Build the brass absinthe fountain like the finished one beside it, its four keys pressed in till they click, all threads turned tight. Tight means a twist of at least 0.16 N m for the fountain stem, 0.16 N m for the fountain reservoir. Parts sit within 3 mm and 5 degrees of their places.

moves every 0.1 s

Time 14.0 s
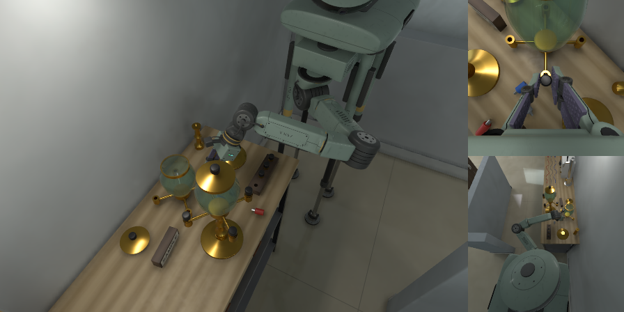C549 R474707405451585481465500593020e591674399

R495500498
R495501498
R495501498
R495501498
R495502498
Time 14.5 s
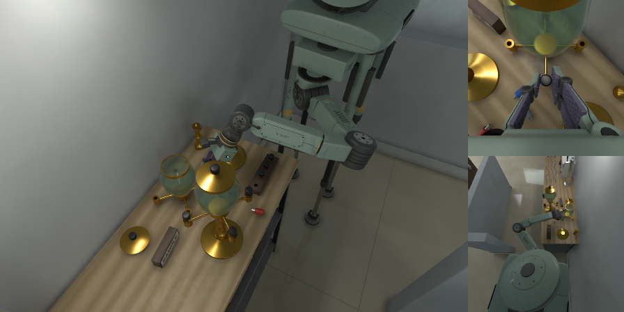C549 R471707403451585481465500593020e589673398

R497503498
R499504499
R499505500
R500505501
R500505501
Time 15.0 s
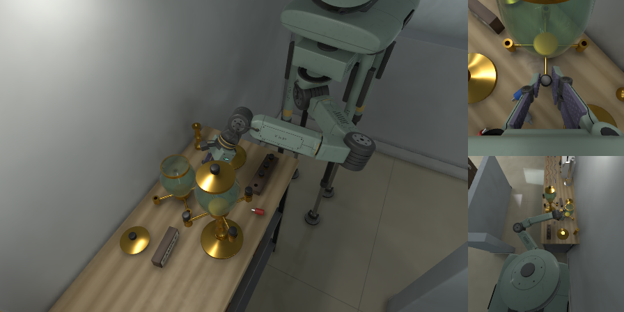C549 R471710403451585481465500594020e588674398

R500506500
R500506500
R500505500
R500505500
R500505500
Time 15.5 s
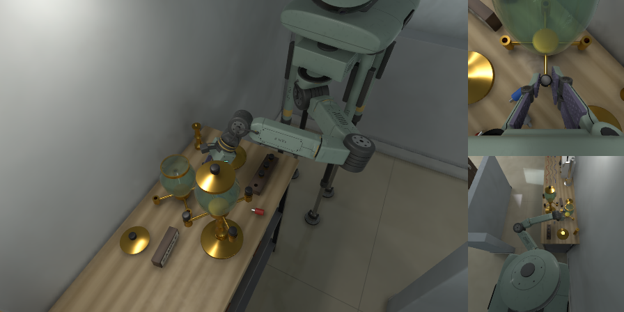C549 R471713403451585481465500594020e588676398

R500504500
R500504500
R500505500
R500507500
R500507500
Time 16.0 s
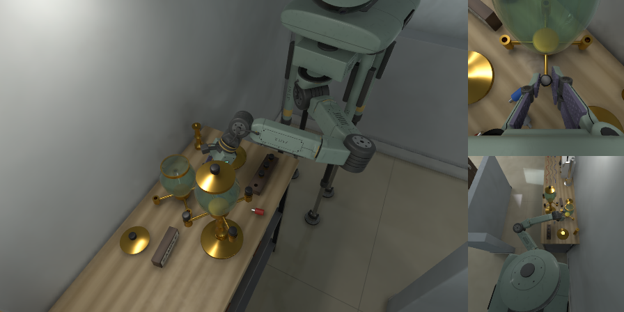C549 R471713403450584481465500594020e589677397

R500509500
R499501500500500500500
R500501500
hold
R500501500500500499500
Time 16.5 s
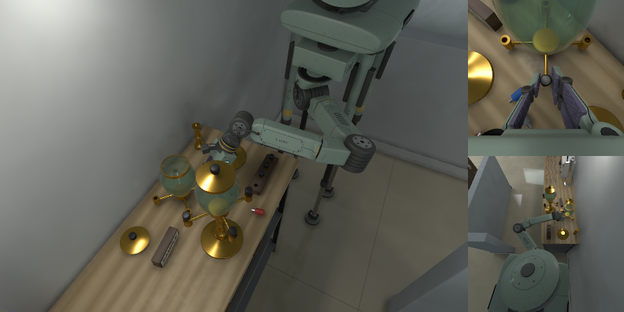C549 R471713403450584481465500594020e589677398

hold
hold
R500499500
R500498500
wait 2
R500499500500500500511
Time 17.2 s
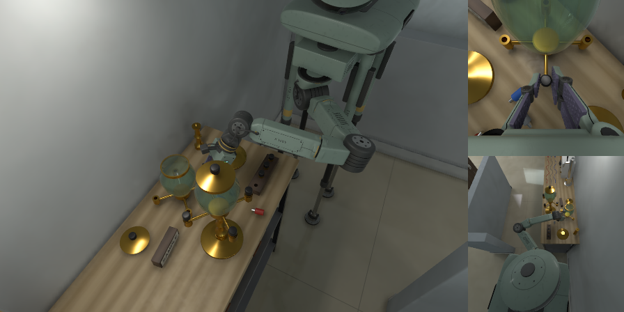C549 R471713403451585481465500594020e588676398

hold
hold
hold
hold
R506493503
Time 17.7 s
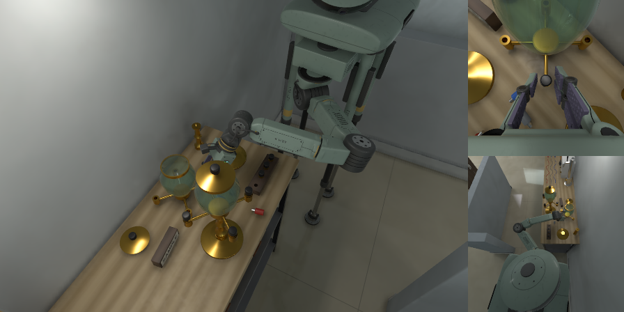C549 R471713403451585481465500594032e588676398

R510485506500501500500
R510480510500503500500
R505480515500506500534
R496476526500512500500
R488473536500518500500
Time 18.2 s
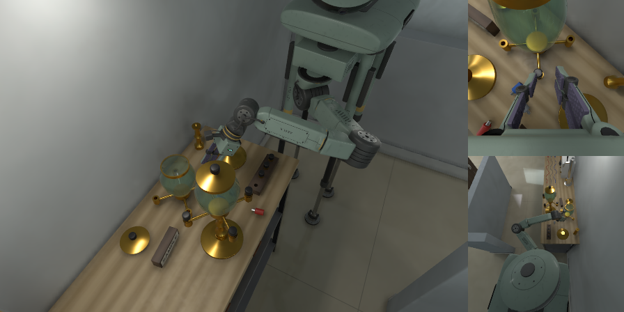C549 R473702411449585486474500597037e590672399

R484473543500521500500
R483474546501523501500
R482475549501525501500
R483479550500525500500
R484484548500524500500
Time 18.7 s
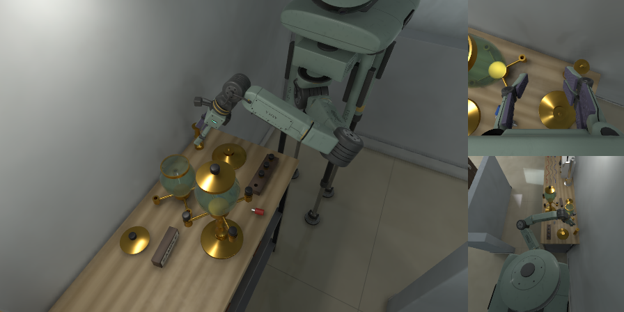C549 R465690433447584507513500599066e575669397

R484488547501524501500
R487496539501520501500
R490503530501515501500
R494508518501509501500
R498509508500504500500
